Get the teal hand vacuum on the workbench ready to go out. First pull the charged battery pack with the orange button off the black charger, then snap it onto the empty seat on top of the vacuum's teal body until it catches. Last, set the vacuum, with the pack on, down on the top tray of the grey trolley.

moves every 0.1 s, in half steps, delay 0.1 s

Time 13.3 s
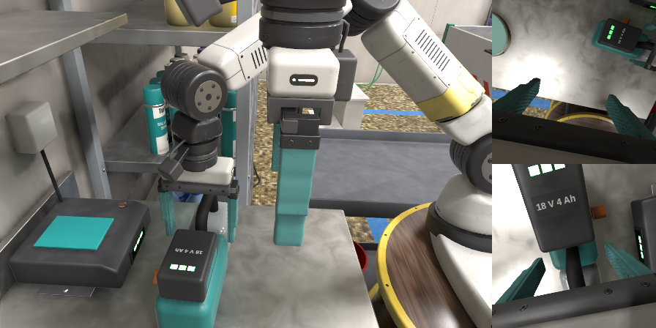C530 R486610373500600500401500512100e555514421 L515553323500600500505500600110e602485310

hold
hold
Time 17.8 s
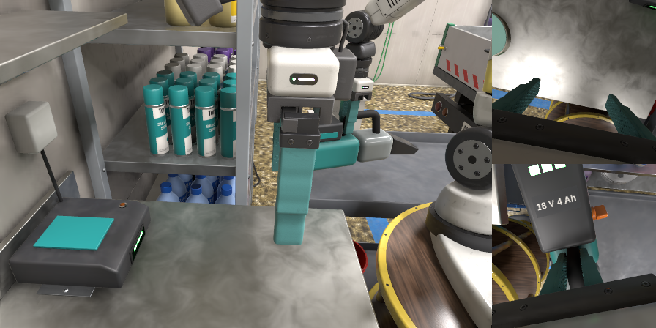C530 R579604478500600500478500598022e622484421 L515553323500600500505500600110e602485311

R571504581500522503500
R573504583501522502500
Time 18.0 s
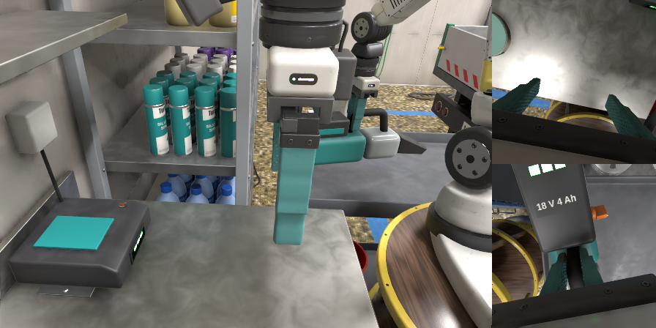C530 R586605487500600500487500599022e621485425 L515553323500600500505500600110e602485311

R570512580501520502500
R566524575501518502500e502522563
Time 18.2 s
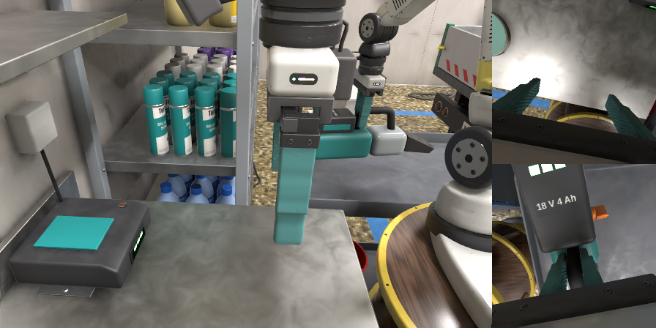C530 R594607496500600500495500600022e621487430 L515553323500600500505500600110e602485311

R556542563501516502500e503526570
R542560546500512503500
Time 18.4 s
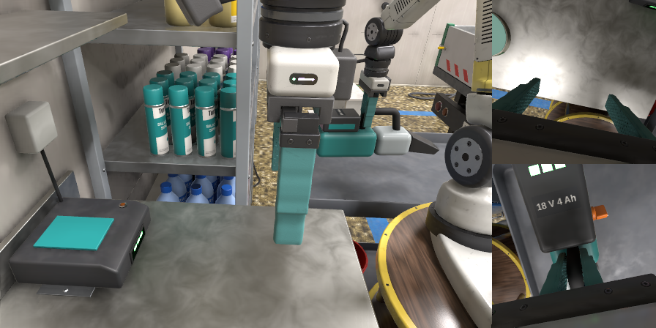C530 R601613504501600500501500600022e621490438 L515553323500600500505500600110e602485311

R521570526500506503500
R512572511
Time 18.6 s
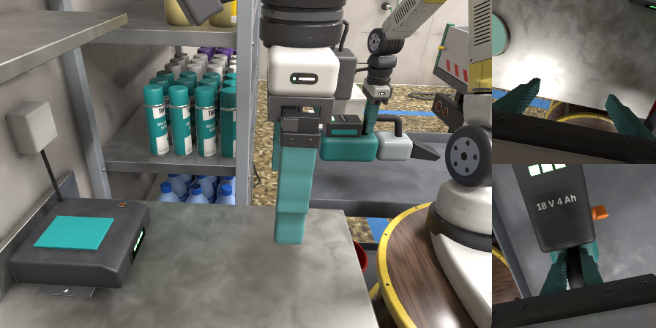C530 R604622508501600500504500600022e621493446 L515553323500600500505500600110e602485311

R501560502
R497540497501500504500
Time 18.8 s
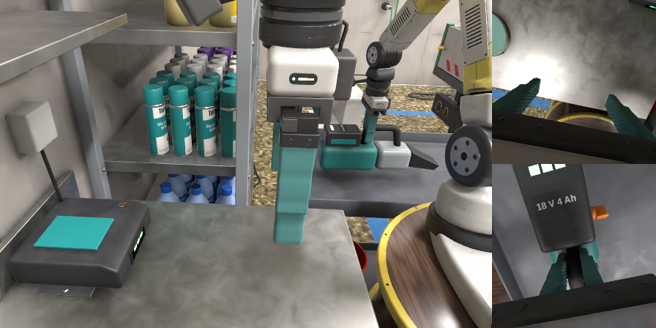C530 R605630508501600500504500600022e620497451 L515553323500600500505500600110e602485311

R497522497
R499512496
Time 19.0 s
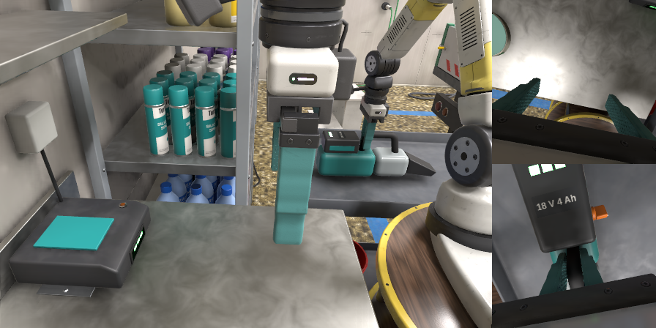C530 R604634508500600501505499600022e619498453 L515553323500600500505500600110e602485310

R500510497
R500510497
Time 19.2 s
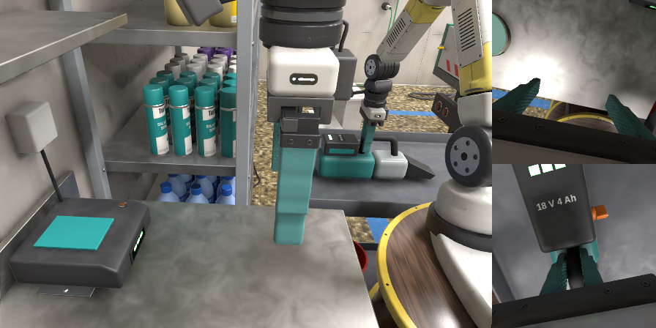C530 R604636508501600501505499600022e619499455 L515553323500600500505500600110e602485310

R500504497
hold
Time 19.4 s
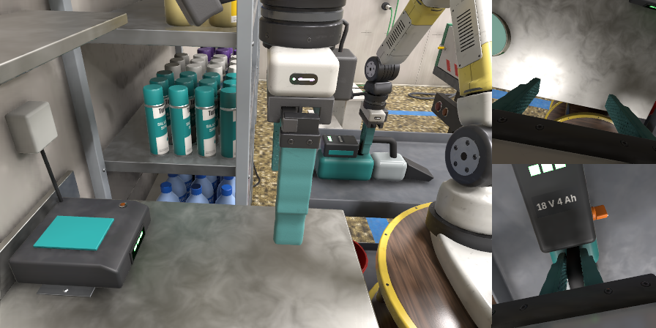C530 R604637508499600500504500600022e619500456 L515553323500600500505500600110e602485311

hold
hold
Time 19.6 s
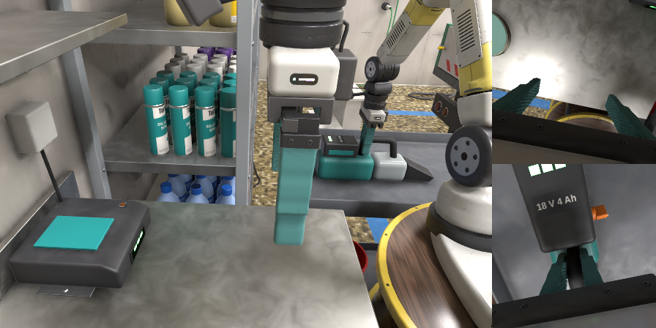C530 R604637508499600500505500600022e619500456 L515553323500600500505500600110e602485311

R502490499500500500500
hold
hold
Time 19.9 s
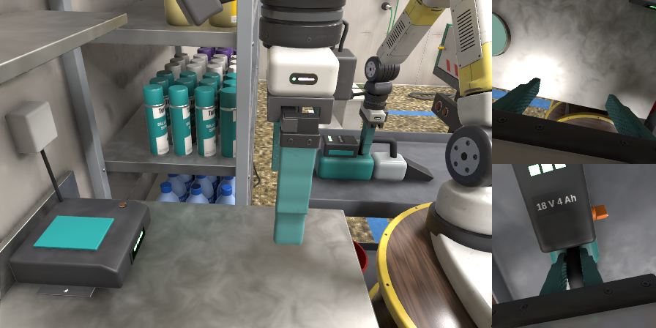C530 R604637508500600500504500600022e619500456 L515553323500600500505500600110e602485311

hold
hold
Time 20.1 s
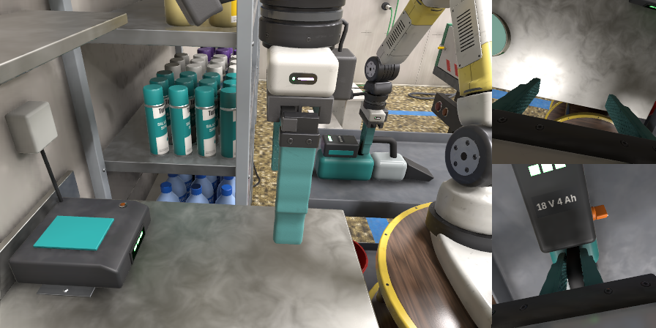C530 R604637508500600500505500600022e619500455 L515553323500600500505500600110e602485311

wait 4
R502498499500500500538
hold
hold
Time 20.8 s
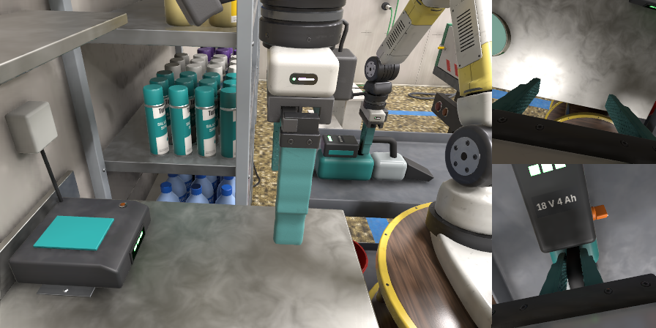C530 R604637508499600500504500600022e619500456 L515553323500600500505500600110e602485311

hold
hold
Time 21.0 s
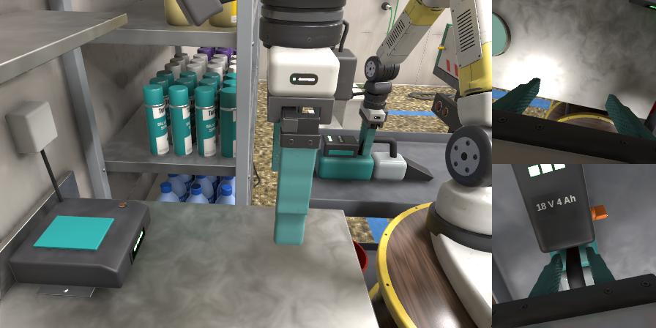C530 R604637509499600500504500600060e619500456 L515553323500600500505500600110e602485311

hold
R502490496
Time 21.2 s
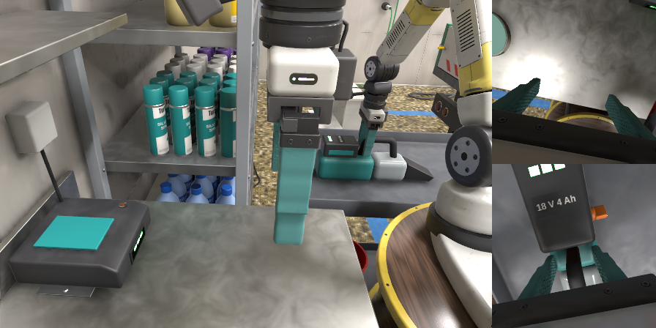C530 R604637508500600500504500600060e619500456 L515553323500600500505500600110e602485311

R502470496
R502444496
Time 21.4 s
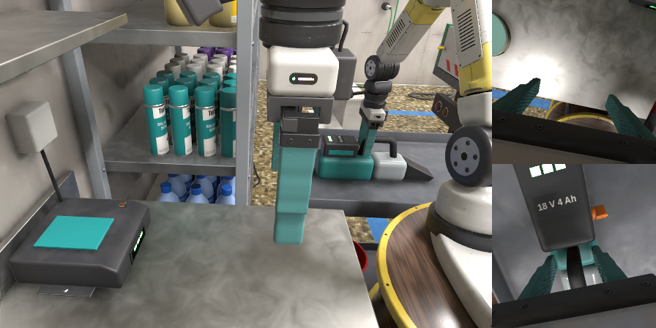C530 R604634508500600500504500600060e619498454 L515553323500600500505500600110e602485311

R503420497
R502406499
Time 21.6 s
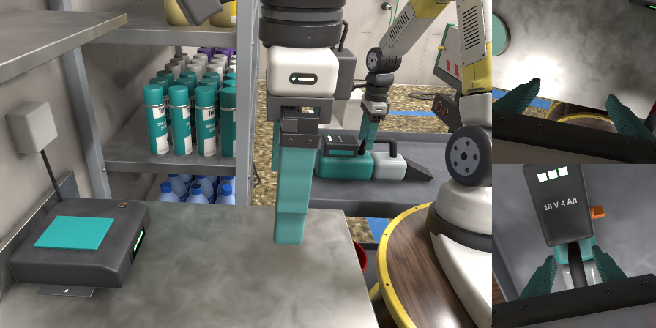C530 R604626508500600500504500600060e620495448 L515553323500600500505500600110e602485311

R502406499
R502418499
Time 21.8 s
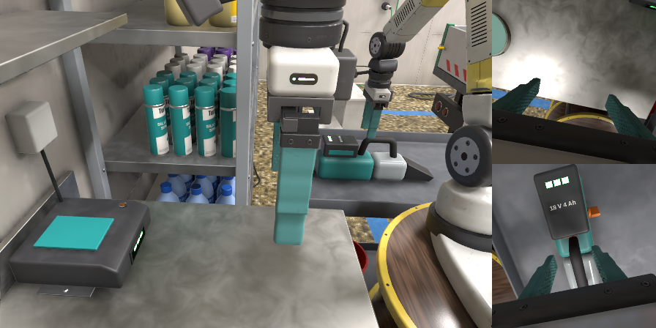C530 R604615508500600500504500600060e621492442 L515553323500600500505500600110e602485311

R502436499
R502460499
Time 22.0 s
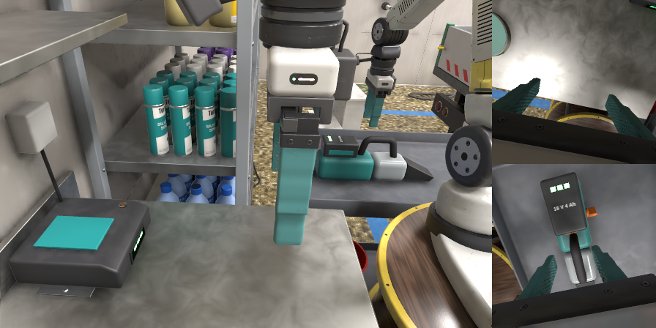C530 R604608508500600500504500600060e622490438 L515553323500600500505500600110e602485311

R502482499
hold
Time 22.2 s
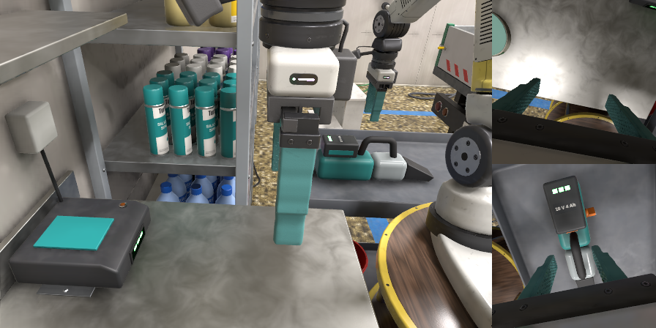C530 R604606508500600500504500600060e622489437 L515553323500600500505500600110e602485311

hold
hold
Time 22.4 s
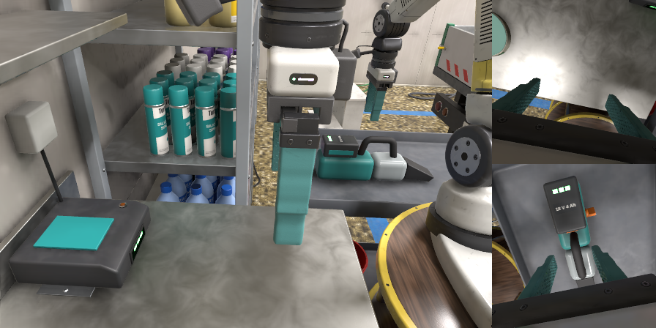C530 R604606508500600500504500600060e622489437 L515553323500600500505500600110e602485311

hold
hold
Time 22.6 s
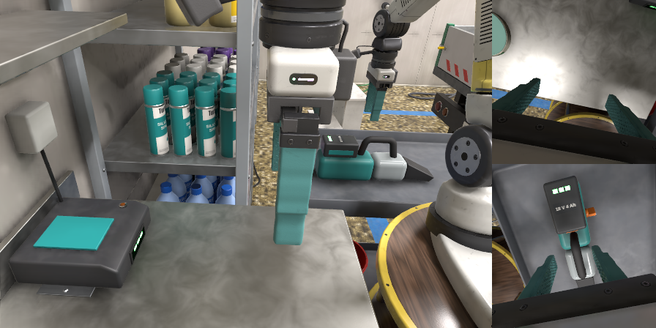C530 R604606508500600500504500600060e622489437 L515553323500600500505500600110e602485311

hold
hold
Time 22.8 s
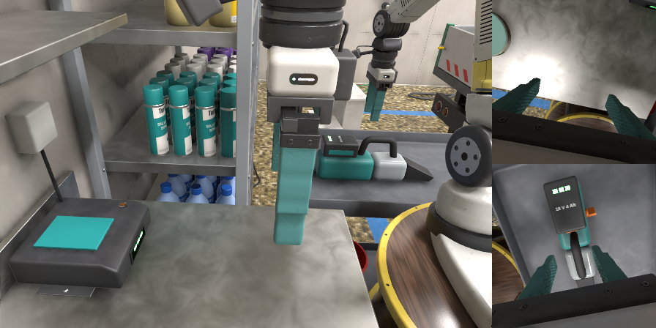C530 R604606508500600500504500600060e622489437 L515553323500600500505500600110e602485311

hold
hold
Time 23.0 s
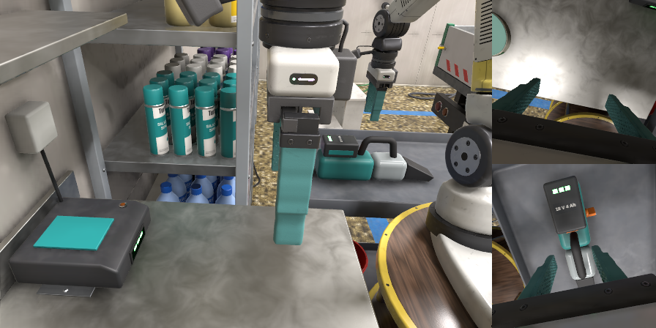C530 R604606508500600500504500600060e622489437 L515553323500600500505500600110e602485311

done
